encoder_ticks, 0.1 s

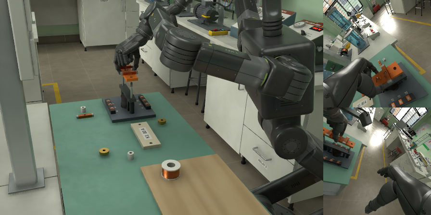R joints 13 124 23 126 105 -62 49, 414 -287 219, 0 0 -100, 100 0 0, 96, tips 15 -12 123, 21 106 124, 4 106 125, -13 107 122, -28 104 102. L joints 116 6 -86 85 67 -102 94, 552 -36 155, 1 0 -100, -94 -33 -1, 21, tips 15 -22 124, 15 -71 125, 7 -45 63, -10 -42 57, -22 -41 51. Torso joints 170. Base. Camera 436 1139 556, -1 -91 -42, -100 0 2
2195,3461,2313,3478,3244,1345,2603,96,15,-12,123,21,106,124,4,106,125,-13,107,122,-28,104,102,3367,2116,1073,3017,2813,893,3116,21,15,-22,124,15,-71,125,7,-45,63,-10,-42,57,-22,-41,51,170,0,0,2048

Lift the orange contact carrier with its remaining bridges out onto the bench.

2195,3461,2313,3478,3244,1346,2603,96,15,-12,123,21,106,124,4,106,125,-13,107,122,-28,104,102,3370,2116,1076,3014,2814,891,3113,6,16,-40,120,17,-53,121,7,-45,63,-10,-43,56,-21,-41,51,170,0,0,2048
